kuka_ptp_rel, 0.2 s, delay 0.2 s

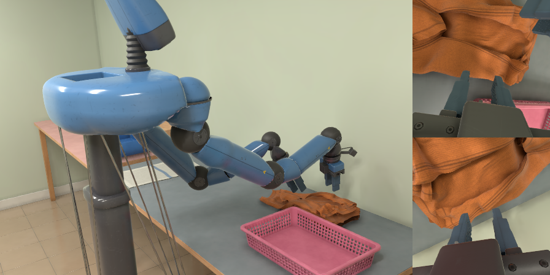R joints -1 50 60 8 -97 -164, 742 -172 124, 22 14 -97, 21 96 19, 35. L joints -28 34 86 7 -93 37, 622 -104 121, 34 -32 -88, 6 -93 36, 36. Torso joints 606. Base. Camera -490 -1222 759, 51 82 -25, 84 -54 -6

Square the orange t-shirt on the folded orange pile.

R: PTP_REL {A1 1.22, A2 -3.29, A3 5.22, A4 1.99, A5 -4.39, A6 2.21}
R: GRIP(12.5)
L: PTP_REL {A1 1.49, A2 0.06, A3 -2.32, A4 2.64, A5 1.87, A6 -1.33}
L: GRIP(11.8)
